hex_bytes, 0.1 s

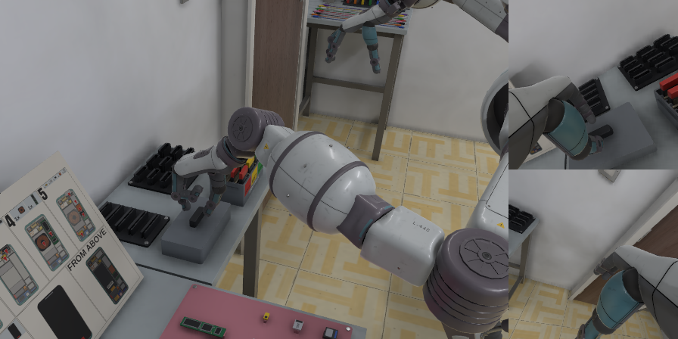R 298 498 1384, 0 100 0, -83 0 55, 119, tips 21 -14 152, 30 130 154, 6 130 155. L -100 656 893, -6 100 1, 97 6 -23, 14, tips 21 -34 153, 23 -83 155, 8 -54 93. Base. Camera 738, 2 53 85, 100 -4 0

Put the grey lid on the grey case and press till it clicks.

8008008008008008000008008008008008008008008008007FD80283F800800800E12800800800800800800800800800800800800
